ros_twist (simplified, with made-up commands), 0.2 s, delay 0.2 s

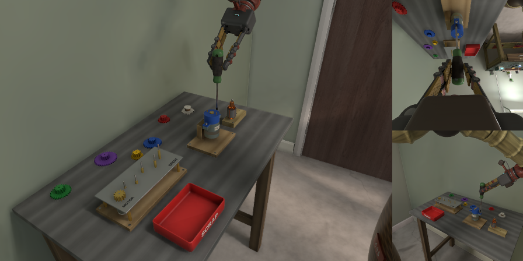R 614 -373 264, 22 75 -62, -96 27 -1, 33. Camera 440 419 550, 26 -80 -55, -96 -29 -3

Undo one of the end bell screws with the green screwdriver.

twist: {linear: {x: 0.003, y: 0.001, z: -0.012}, angular: {x: -0.02, y: 0.01, z: 0.00}}
gripper: {position: 0.000}
